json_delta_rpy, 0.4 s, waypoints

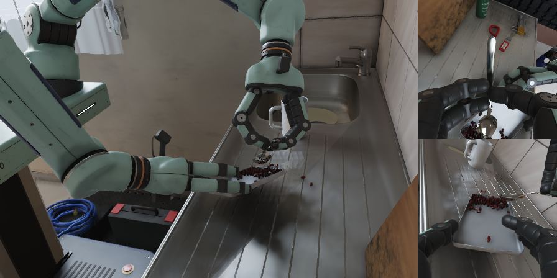R 664 -55 56, 59 65 -49, 81 -41 43, 86, tips 0 -60 177, 15 32 177, -15 66 177. L 766 -46 138, 2 -64 -77, -91 -32 24, 0, tips 0 13 159, 15 -7 160, -15 -7 160. Camera 865 -605 469, -32 82 -47, 94 31 -11

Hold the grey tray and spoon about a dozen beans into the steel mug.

{"right": {"position": {"x": 0.0, "y": -0.3, "z": 0.3}, "rotation": {"roll": -0.1, "pitch": -0.1, "yaw": 0.1}, "grip": 0.46, "thumb": {"thumb_x": 0.0, "thumb_y": 22.2, "thumb_z": -1.1}, "index": {"index_x": 0.0, "index_y": -0.1, "index_z": 0.1}, "middle": {"middle_x": 0.0, "middle_y": -36.0, "middle_z": -2.0}}, "left": {"position": {"x": 0.4, "y": 0.3, "z": -0.3}, "rotation": {"roll": 0.0, "pitch": -0.3, "yaw": 0.2}, "thumb": {"thumb_x": 0.0, "thumb_y": -2.9, "thumb_z": -1.8}, "index": {"index_x": 0.0, "index_y": 1.3, "index_z": -0.5}, "middle": {"middle_x": 0.0, "middle_y": 1.6, "middle_z": -0.5}}}
